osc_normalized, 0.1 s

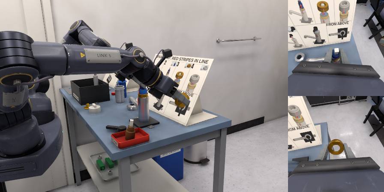R 616 -297 158, 75 13 -65, 17 -99 0, 49. L 538 -76 172, 73 2 -68, 4 -100 1, 22. Base. Camera 320 -995 377, 23 94 -26, 97 -24 -4

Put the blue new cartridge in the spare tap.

[0.000, 0.000, 0.000, 0.000, 0.000, 0.000, 0.28, 0.002, -0.001, -0.016, 0.000, 0.000, 0.000, 0.99, 0.000, 0.000, 0.000]
